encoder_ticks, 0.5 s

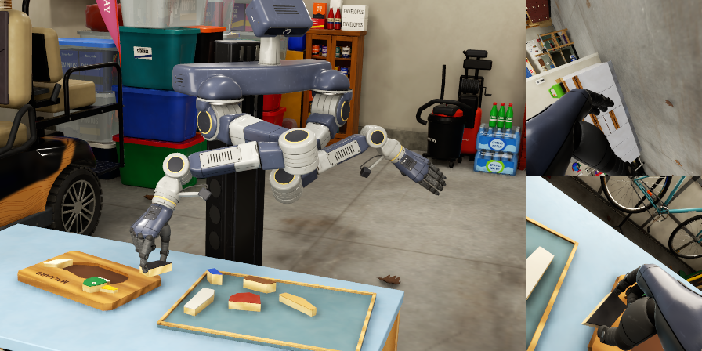R joints -1 83 110 124 -37 -61 -70, 243 -513 82, -1 0 -100, 36 -93 0, 33, tips 15 14 124, 15 79 126, 6 45 63, -10 42 57, -22 41 51. L joints -70 49 100 139 -48 -60 -92, 307 409 166, -18 84 -50, -96 -3 29, 96, tips 15 12 123, 21 -106 124, 4 -106 125, -13 -107 122, -28 -104 102. Torso joints 507. Base. Camera 1587 -1288 706, -75 61 -25, 63 78 3
2036,2990,3298,3462,1622,1356,1249,33,15,14,124,15,79,126,6,45,63,-10,42,57,-22,41,51,1251,2602,3190,3630,1504,1367,1001,96,15,12,123,21,-106,124,4,-106,125,-13,-107,122,-28,-104,102,507,0,0,2048

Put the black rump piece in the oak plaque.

2467,2878,3193,3361,1667,1017,975,18,16,27,123,16,65,124,6,45,63,-11,42,56,-21,41,51,1250,2600,3191,3630,1505,1367,1003,96,15,12,123,21,-106,124,4,-106,125,-13,-107,122,-28,-104,102,507,0,0,2048
